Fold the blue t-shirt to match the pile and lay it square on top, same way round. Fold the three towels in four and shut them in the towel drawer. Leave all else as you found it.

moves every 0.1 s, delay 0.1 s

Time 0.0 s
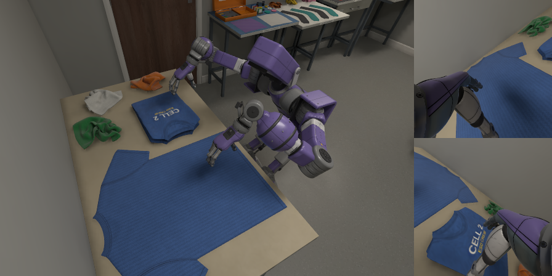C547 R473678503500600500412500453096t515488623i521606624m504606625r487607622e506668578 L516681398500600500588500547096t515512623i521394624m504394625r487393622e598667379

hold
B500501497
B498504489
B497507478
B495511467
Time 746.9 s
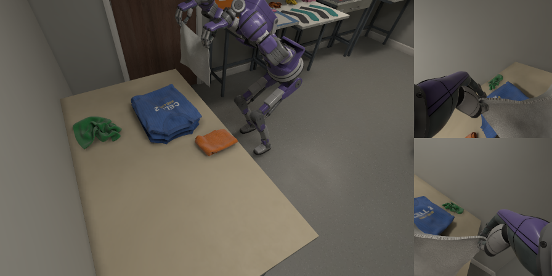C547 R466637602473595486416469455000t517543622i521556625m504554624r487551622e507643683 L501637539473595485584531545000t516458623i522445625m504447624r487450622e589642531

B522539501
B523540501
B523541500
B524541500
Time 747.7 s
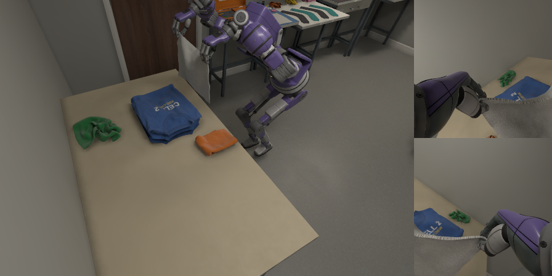C547 R465637566473595486416469455000t517543622i521556625m504554624r487551622e506643645 L500637504473595485584531545000t516458623i522445625m504447624r487450622e589642493

B525544500
B525544500
B525544500
B525543500
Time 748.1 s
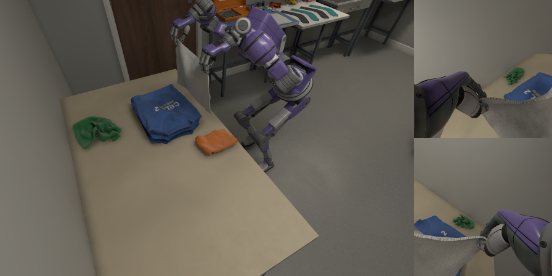C547 R465637543473595486416469455000t517543622i521556625m504554624r487551622e506643624 L500637480473595485584531545000t516458623i522445625m504447624r487450622e588642473

B525543500
B525544500
B524544500
B524544500
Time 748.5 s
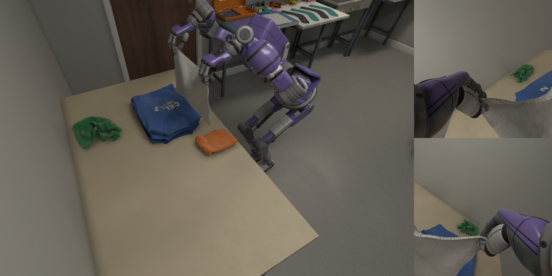C547 R465637525473595486416469455000t517543622i521556625m504554624r487551622e506643603 L499637462473595485584531545000t516458623i522445625m504447624r487450622e588642452

B524543500
B525543500
B525543500
B525543500
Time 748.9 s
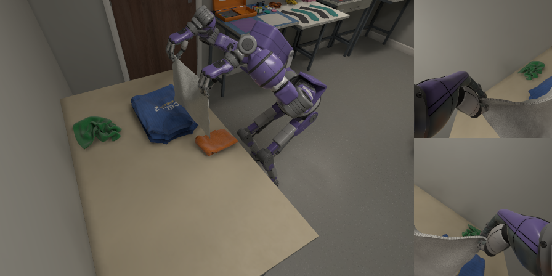C547 R465637504473595486416469455000t517543622i521556625m504554624r487551622e505643583 L499637441473595485584531545000t516458623i522445625m504447624r487450622e588642431

B524543500
B524542500
B524543500
B524542500
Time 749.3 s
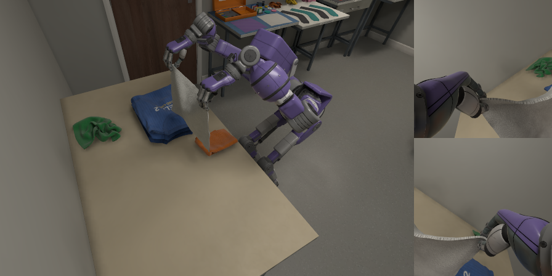C547 R464637482473595486416469455000t517543622i521556625m504554624r487551622e505643563 L499637419473595485584531545000t516458623i522445625m504447624r487450622e587642411

B523541500
B523541500
B523540500
B523540500
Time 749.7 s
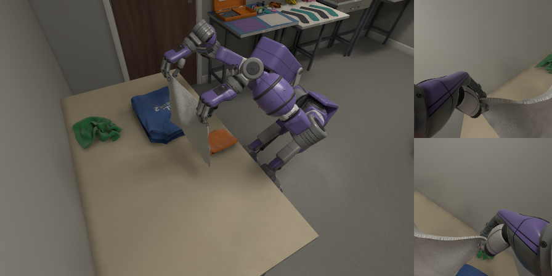C547 R464637462473595486416469455000t517543622i521556625m504554624r487551622e505643543 L499637400473595485584531545000t516458623i522445625m504447624r487450622e587642392

B522539501
B522538501
B521537500
B520536500
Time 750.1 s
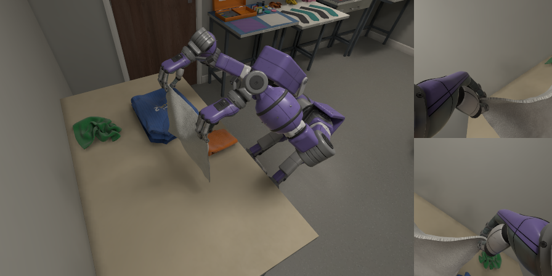C547 R464637444473595486416469455000t517543622i521556625m504554624r487551622e504643525 L498637381473595485584531545000t516458623i522445625m504447624r487450622e587642373

B520535500
B520534500
B519533500
B518532500
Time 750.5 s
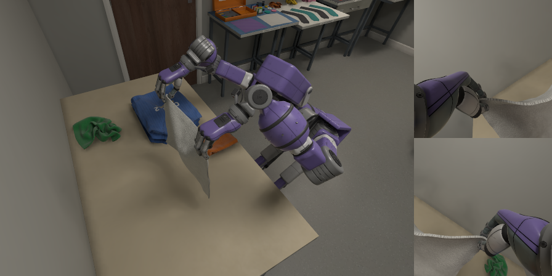C547 R463637427473595486416469455000t517543622i521556625m504554624r487551622e504643508 L498637364473595485584531545000t516458623i522445625m504447624r487450622e587642357

B518532500
B517530500
B516529500
B515527500
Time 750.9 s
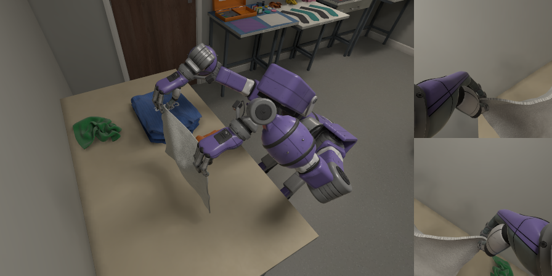C547 R463637412473595486416469455000t517543622i521556625m504554624r487551622e504643493 L498637349473595485584531545000t516458623i522445625m504447624r487450622e586642342

B515526500
B515525500
B514524500
B513523500
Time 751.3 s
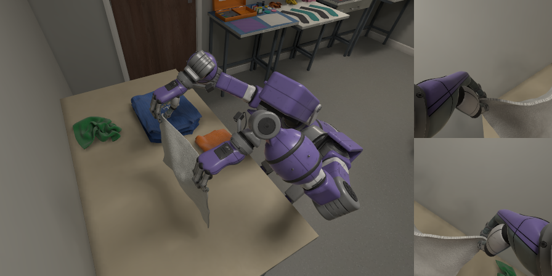C547 R463637400473595486416469455000t517543622i521556625m504554624r487551622e503643481 L497637337473595485584531545000t516458623i522445625m504447624r487450622e586642329

B512522500
B511520500
B510518500
B510517500
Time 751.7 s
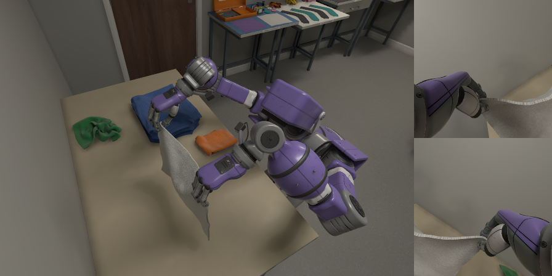C547 R463637391473595486416469455000t517543622i521556625m504554624r487551622e503643470 L498637329473595485584531545000t516458623i522445625m504447624r487450622e586642319

B509515500
B508514500
B507513500
B506512500
